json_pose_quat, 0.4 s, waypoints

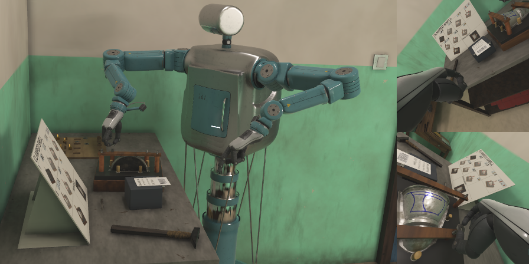R 505 -157 963, 0 0 -100, 96 27 1, 8, tips 18 30 107, 18 62 108, 6 44 68. L 379 359 988, 0 0 -100, -95 30 0, 0, tips 33 -78 95, 29 -110 121, 5 -40 64. Base. Camera 1661 1331 1535, -72 -65 -26, -68 73 6
{"right": {"position": [0.505, -0.157, 0.963], "rotation": [0.001, 0.603, 0.798, 0.003], "gripper": 0.008, "thumb": [0.018, 0.030, 0.107], "index": [0.018, 0.062, 0.108], "middle": [0.006, 0.044, 0.068]}, "left": {"position": [0.379, 0.359, 0.988], "rotation": [0.000, -0.591, 0.807, -0.001], "gripper": 0.000, "thumb": [0.033, -0.078, 0.095], "index": [0.029, -0.110, 0.121], "middle": [0.005, -0.040, 0.064]}, "base": [0.000, 0.000, 0.000]}

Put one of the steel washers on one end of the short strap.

{"right": {"position": [0.505, -0.158, 0.955], "gripper": 0.005, "thumb": [0.017, 0.031, 0.106], "index": [0.018, 0.058, 0.107], "middle": [0.006, 0.044, 0.067]}}
